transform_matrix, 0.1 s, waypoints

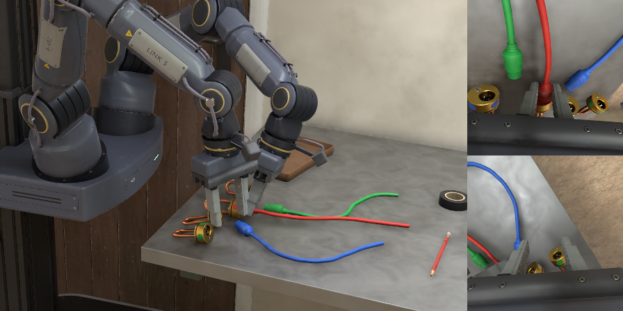R 467 -337 895, 12 2 -99, -57 -82 -9, 49. L 475 -210 849, -28 -23 -93, 0 -97 23, 20. Camera 780 -1534 1527, -23 89 -39, 96 27 4
right matrix: 0.812 -0.573 0.117 0.467 -0.578 -0.815 0.022 -0.337 0.082 -0.086 -0.993 0.895; gripper: 0.049
left matrix: 0.961 0.001 -0.277 0.475 -0.064 -0.972 -0.225 -0.210 -0.270 0.234 -0.934 0.849; gripper: 0.020

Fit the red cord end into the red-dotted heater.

right matrix: 0.813 -0.568 0.124 0.467 -0.574 -0.819 0.013 -0.338 0.094 -0.082 -0.992 0.894
left matrix: 0.960 0.006 -0.280 0.474 -0.057 -0.975 -0.215 -0.209 -0.274 0.222 -0.936 0.848; gripper: 0.000
